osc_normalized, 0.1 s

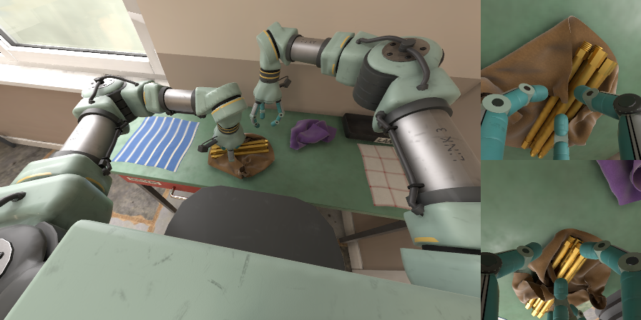R 562 3 831, -13 -4 -99, -95 -28 14, 51, tips 0 -33 147, 29 16 146, -29 17 147. L 436 109 790, 20 6 -98, 22 97 10, 36, tips 0 26 147, 22 -13 147, -23 -13 146. Base. Head 10 56. Camera 96 13 1248, 55 10 -83, 17 -99 0

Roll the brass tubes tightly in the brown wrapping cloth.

[0.000, 0.000, 0.000, 0.000, 0.000, 0.000, 0.29, 0.000, 0.000, 0.000, 0.000, 0.000, 0.000, 0.000, 0.000, 0.000, -0.009, -0.002, -0.021, 0.000, 0.000, 0.000, 0.50, 0.000, 0.000, 0.000, 0.000, 0.000, 0.000, 0.000, 0.000, 0.000, 0.000, 0.000, 0.000, 0.000, 0.000]
